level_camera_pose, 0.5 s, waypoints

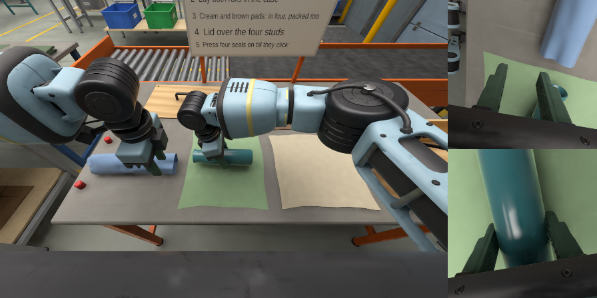R 6 444 299, 35 94 -1, -3 0 -100, 54. L -165 345 213, 1 100 1, 0 -1 100, 36. Base. Head 0 53. Camera 477, 0 80 60, 100 0 0
R501611325535594499497500400054 L459586303501600501500499600036 B500500500 E500500

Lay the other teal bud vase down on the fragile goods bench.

R501613325535594499497500400048
